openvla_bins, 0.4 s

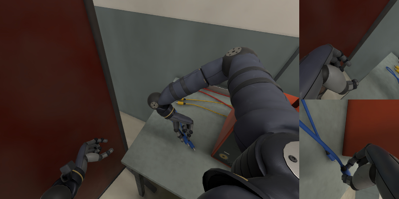R 160 175 636, 18 98 8, 96 -20 19, 4, tips 16 33 124, 18 60 125, 6 45 63, -10 43 56, -22 42 51. L -170 187 567, 72 -8 69, 61 55 -57, 21, tips 15 -22 125, 16 -72 125, 6 -43 74, -10 -40 67, -21 -39 60. Base. Head -31 46. Camera 663, 0 -70 -72

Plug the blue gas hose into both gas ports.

128 108 106 123 130 158 0 128 128 128 128 128 128 128 128 128 128 128 128 128 128 128 128 128 128 128 128 128 55 128 128 128 128 128 128 128 128 128 128 128 128 128 128 128 128 128 128 128 128
